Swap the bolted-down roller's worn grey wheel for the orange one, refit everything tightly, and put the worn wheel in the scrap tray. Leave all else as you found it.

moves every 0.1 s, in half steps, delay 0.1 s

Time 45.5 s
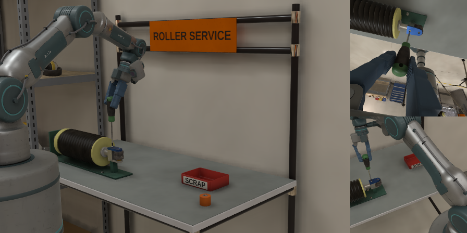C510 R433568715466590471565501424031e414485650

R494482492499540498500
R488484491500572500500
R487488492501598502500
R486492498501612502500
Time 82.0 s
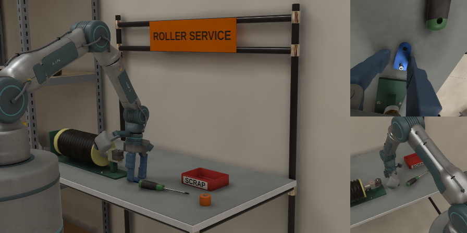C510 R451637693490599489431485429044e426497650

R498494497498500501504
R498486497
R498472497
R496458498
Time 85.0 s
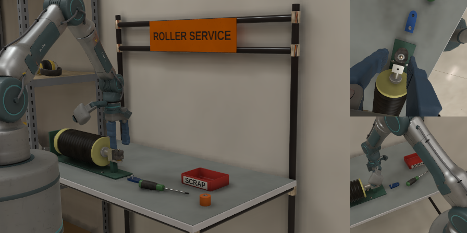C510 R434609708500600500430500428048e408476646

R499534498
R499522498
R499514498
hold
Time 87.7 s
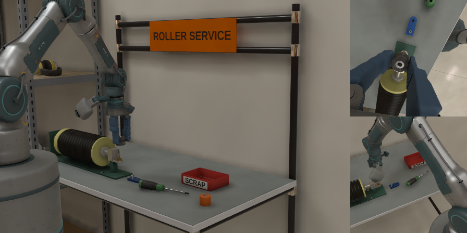C510 R438602706500600500430500428037e409473642

R605518457499500498500
R611522452
R613524451
R613524451
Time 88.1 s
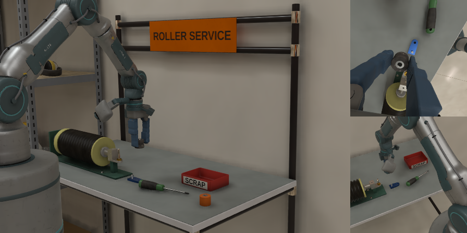C510 R459605698499600500431499428037e420476639

R612524453
R612524453
R612524453
R611522455
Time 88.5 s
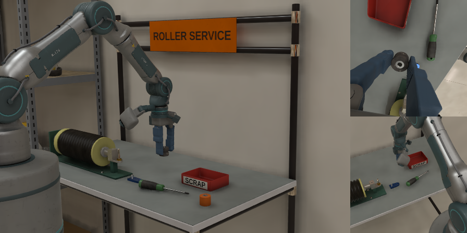C510 R484611689499600500431499428037e434484635

R605522457
R597520460
R579516466
R562512473
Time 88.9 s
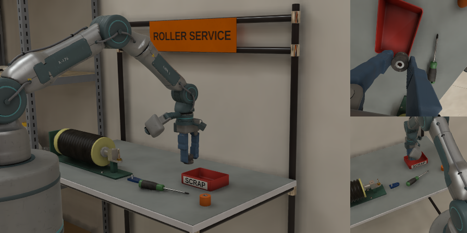C510 R506616680499600500431499428037e447495630

R540506483
R522502489
R508498494
hold
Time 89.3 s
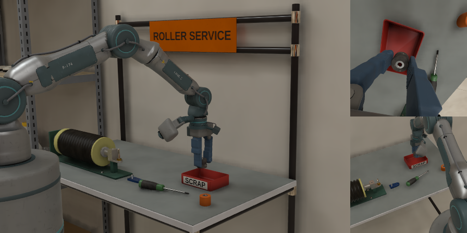C510 R516618676499600500431500428037e452502628

hold
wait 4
R496496501
hold
hold
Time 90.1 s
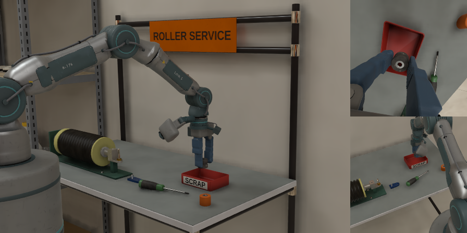C510 R517618676500600500430500428037e452502628

R496496498
hold
R497498500
R497506500
R497516500
R498530501
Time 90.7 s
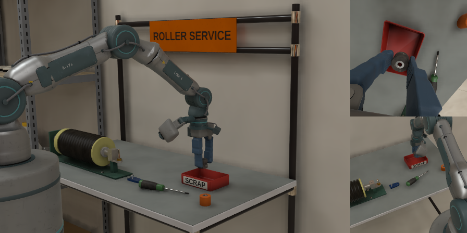C510 R517619676500600500430500428037e452502628

R497540502
R497546502
R498544501
R499536498
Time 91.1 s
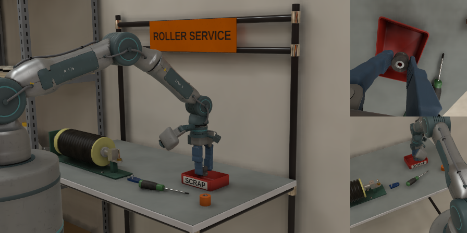C510 R517628676500600500430500428037e454508629

R496526498
R496514498
R497508500
hold
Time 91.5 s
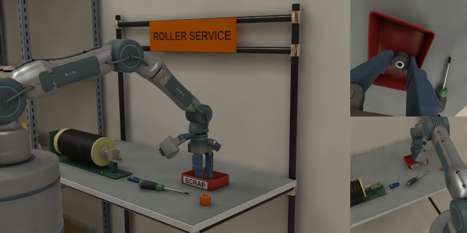C510 R517634676500600500430500428037e455513630

hold
R499500498500500500511
hold
hold
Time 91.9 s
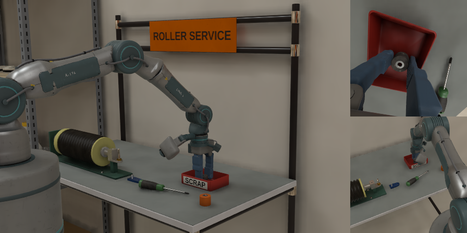C510 R517635676500600500431500428037e455514630

R496498498
hold
R495496496
R495496496
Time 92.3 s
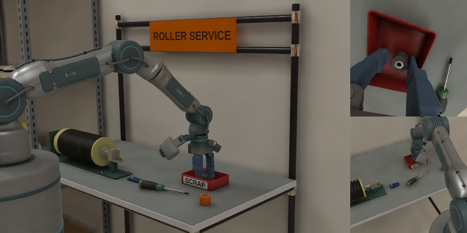C510 R517635676500600500431500428048e455514630

hold
hold
hold
R496488498
R496476498
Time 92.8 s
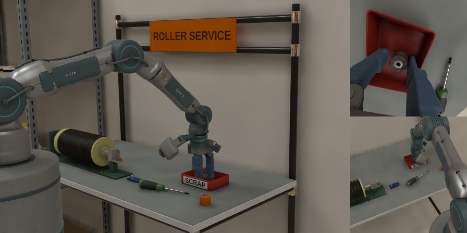C510 R517635676500600500431500428048e455513630

R498456497
R497442492
R498440477
R496452455
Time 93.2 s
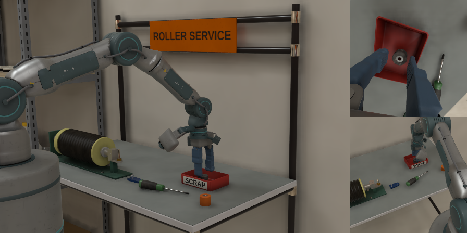C510 R517626675500600500431500428048e454507629

R496472425
R496490401
R496502381
R495508374
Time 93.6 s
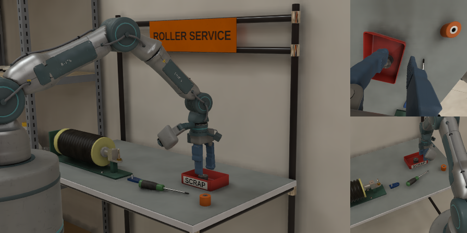C510 R517622658500600501431500428048e454496621

R495508376
R494508385497498500500
R494506402
R497506422
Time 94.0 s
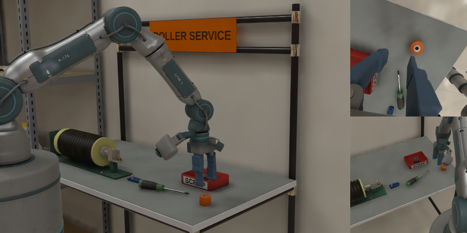C510 R516624633500600500431500427048e457489608

R496502448
R496500468
R496498485
R498498494500500500500
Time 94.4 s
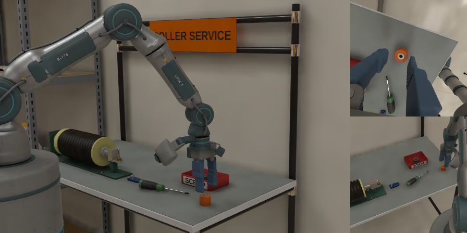C510 R516625623500600500431500427048e458487602

hold
hold
hold
R498504501
R498512504
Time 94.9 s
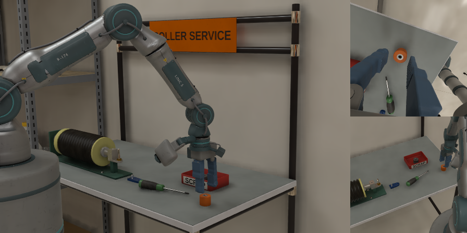C510 R516625623500600500431500427048e458488601

R498522504
R500528503
R498532501
R497532500
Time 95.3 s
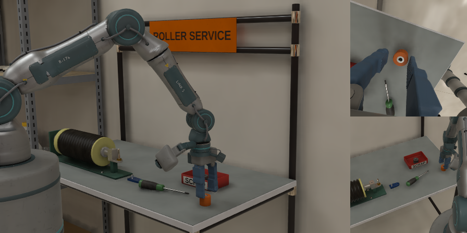C510 R517631624500600500431500427048e460491602

R497522500
R497514500
hold
hold
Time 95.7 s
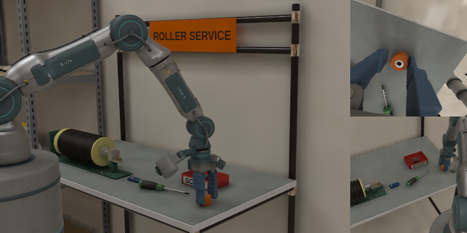C510 R517636624500600500431500427048e462495603

hold
hold
R497496500500500500483
hold
hold
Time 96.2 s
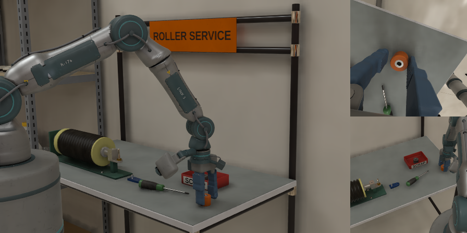C510 R517636624500600500431500427042e462495603

hold
R499498498
R499498498500500500492
R500498500
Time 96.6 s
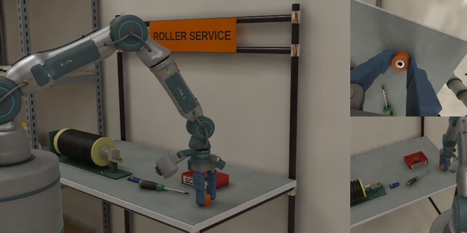C510 R517636624500600500431500427037e462495603

hold
hold
hold
R497492500
R496482498
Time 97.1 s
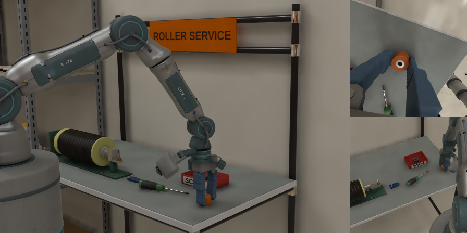C510 R517636624500600500431500427037e462496603

R497466500
R494454502
R481450514
R467452530
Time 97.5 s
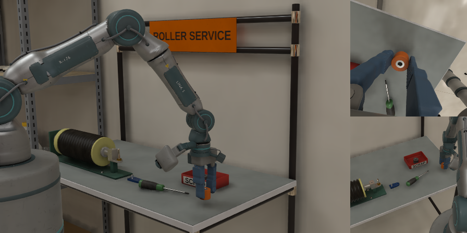C510 R516629625500600500431500427037e460491603

R447458552
R430464570
R417468582
R410470587
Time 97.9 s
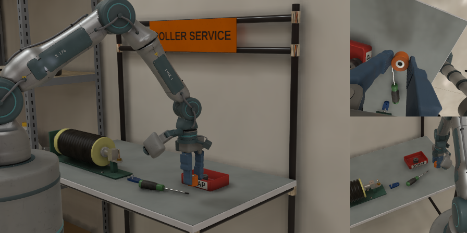C510 R505621637500600500431500427037e452483608

R409470588
R410470590
R412470589
R412472589
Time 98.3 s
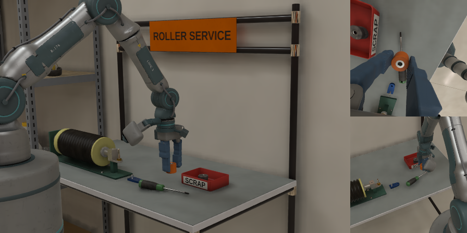C510 R486615656500600499431500428037e440476619

R410472590
R410472590
R410470590
R410470590
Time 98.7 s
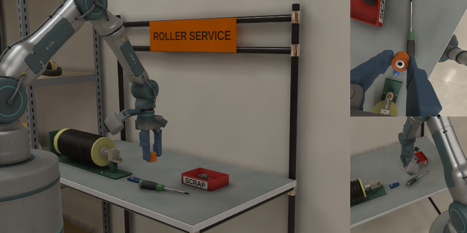C510 R467610675500600499431500428037e428472628

R410470590
R412472589
R415474586
R420478580
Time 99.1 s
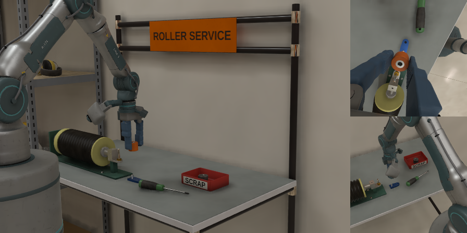C510 R451605691500600499431500428037e416471636

R433484568
R448492551
R468502531
R484510515
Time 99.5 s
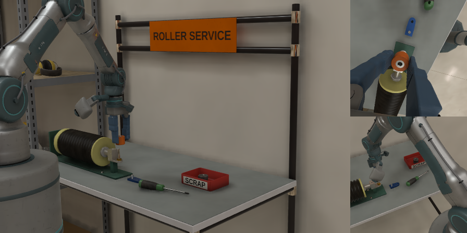C510 R436602707500600499431500427037e408472642

R495510504
R500508500
hold
hold
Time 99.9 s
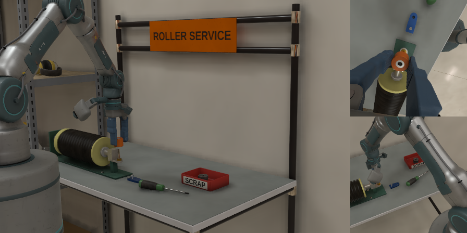C510 R434604708500600499431500427037e407474644

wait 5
R500498497
hold
hold
hold
R499502496
R499508496
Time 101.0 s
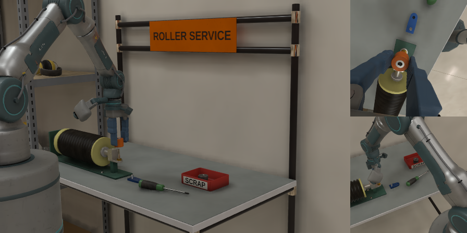C510 R435605708500600500431500427037e407474644

R498512497503500500500
R499512498
R499510498
R499508498
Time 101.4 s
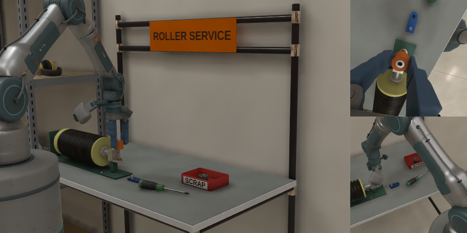C510 R435607708500600501431500427037e408475645

hold
hold
hold
R499502498
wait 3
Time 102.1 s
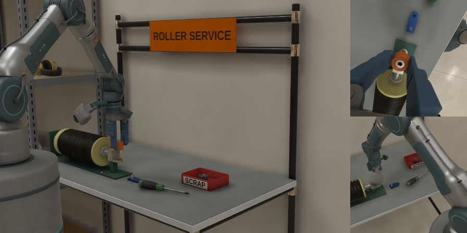C510 R435608708500600501431500427037e408476645

R498504497
hold
R499498496
R501494494
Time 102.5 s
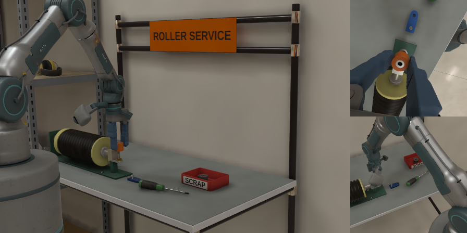C510 R434609708500600501431500427037e408476646

R502496496
R503496498
hold
R503496500
R501498502
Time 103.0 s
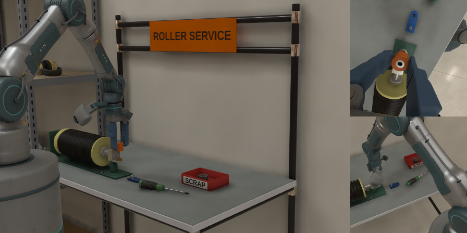C510 R435609708499600501431500427037e408476646

R500498500
R500500497
hold
hold
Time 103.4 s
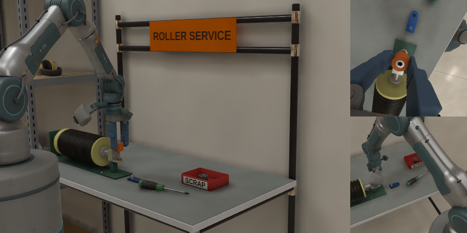C510 R435609708500600501431500427037e408476646

hold
R500510497
R500524497
R500532497
R499532496
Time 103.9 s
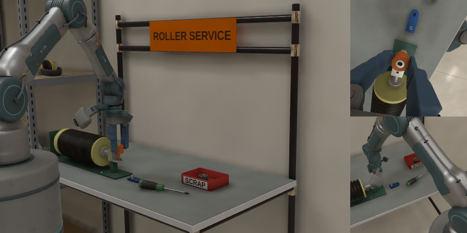C510 R435613708500600501431500427037e409478647

R500524497
R499516496
hold
hold
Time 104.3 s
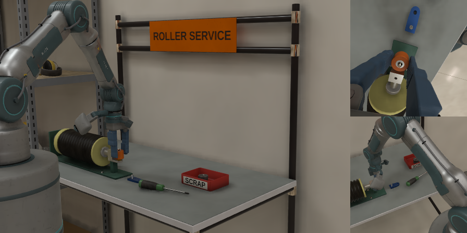C510 R435617708500600501431501427037e409481649

hold
R500498497498502501511
hold
R500498497500500500500
hold
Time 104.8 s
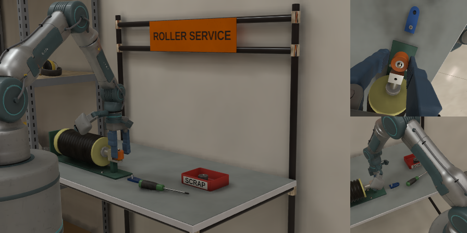C510 R435618708499600500431500428048e410481649

R496498498
hold
R496496495
hold
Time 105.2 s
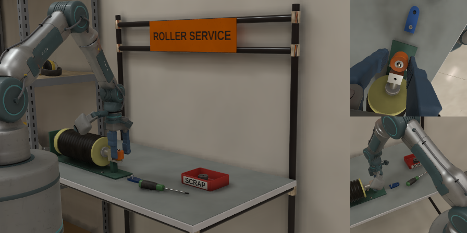C510 R434618708500600500431500427048e409481649

hold
R499498498
hold
R499494498500500500496
R499488498
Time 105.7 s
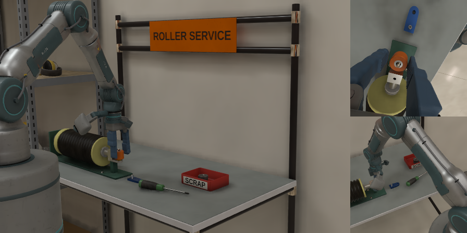C510 R434618707499600500431500427048e409481649

R499478498
R499466498
R502458496
R506456491498500501500
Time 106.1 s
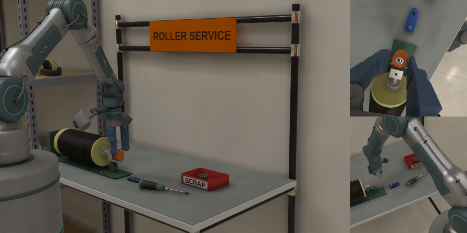C510 R434612708500600500431500427044e409479647

R512460486497500502500
R517468482495500504500
R522480476495500504500
R527492472495500504500
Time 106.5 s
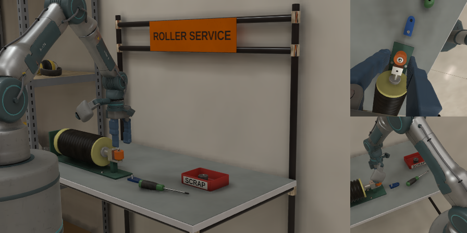C510 R437605705498600498431497427044e409474644

R528504471494500505500
R527518472494500505500
R527534472494500505500
R524548472495500504500
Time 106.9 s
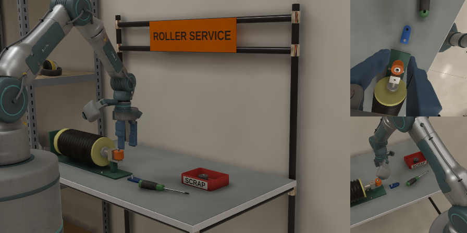C510 R443607700495600494431492428044e414476643

R525558474495500504500
R522562476495500504500
R519558478495500504500
R514548482497500502500
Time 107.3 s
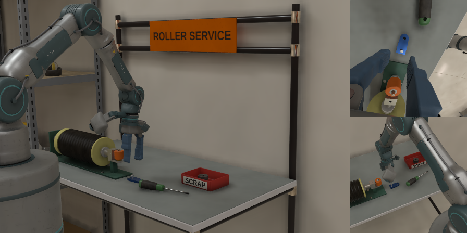C510 R449620694491599490432486428044e420484645

R510534487
R506522491500500500500
R502510493500500500500
R500502497
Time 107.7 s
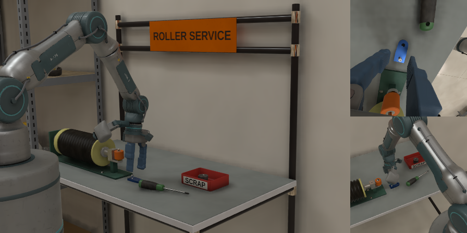C510 R451628692489599489432485428044e424490647

hold
hold
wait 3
R499506498
R497514500
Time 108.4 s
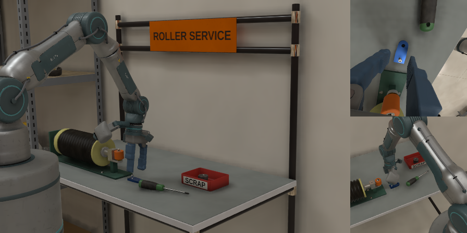C510 R451628692490599489432485428044e425491647

R497526500
R497530500
R497530500
R497526500
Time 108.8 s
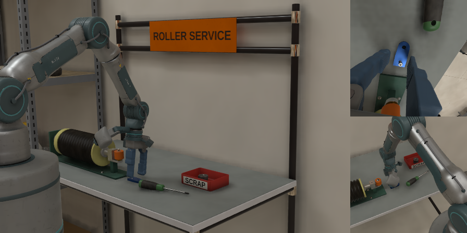C510 R451634692489599489432484428044e426494649

R499516498
R498510497
hold
hold
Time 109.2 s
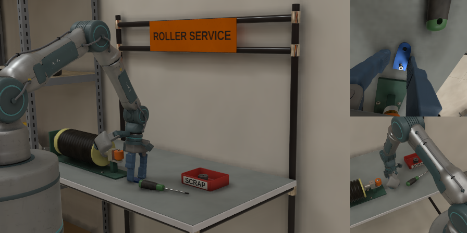C510 R451637692490599489432485428043e426497650

R499502498498500501484
hold
R498502497
hold
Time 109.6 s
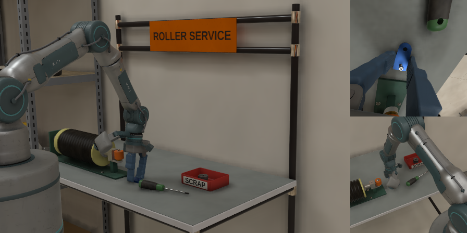C510 R451638692490599489432485428031e426498650

hold
R499498498500500500495
R500498500
hold
